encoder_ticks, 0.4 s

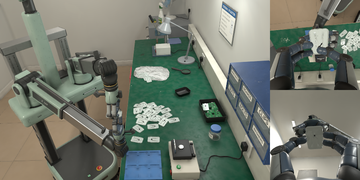R joints -17 67 259 0 113 -62, 650 9 1098, 0 0 100, -71 71 0, 38, tips 0 -29 130, 12 26 130, -12 26 131. L joints -15 110 256 0 -110 -38, 663 4 1102, 0 0 -100, -61 80 0, 8, tips 0 13 128, 12 -12 131, -12 -12 130. Torso joints 607. Camera 1337 -422 1738, -65 53 -54, 67 73 -9
1859,2813,259,2047,3333,1345,38,0,-29,130,12,26,130,-12,26,131,1875,3298,256,2047,797,1620,8,0,13,128,12,-12,131,-12,-12,130,607

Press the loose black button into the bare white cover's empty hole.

1859,2813,260,2047,3334,1346,23,0,-17,125,12,17,127,-12,17,128,1876,3298,256,2048,797,1620,9,0,14,130,12,-13,130,-12,-13,130,607
